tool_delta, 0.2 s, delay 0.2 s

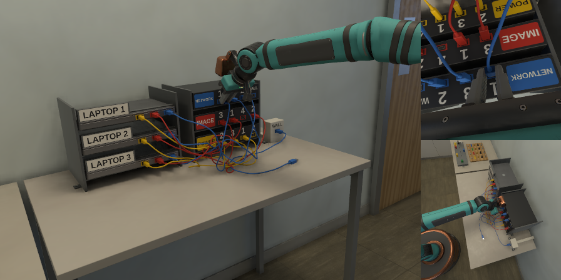R 42 245 1271, -40 68 61, -84 1 -55, 16. Camera 471, -1 30 96, 100 5 0

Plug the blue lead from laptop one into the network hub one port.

R493500507500499500484
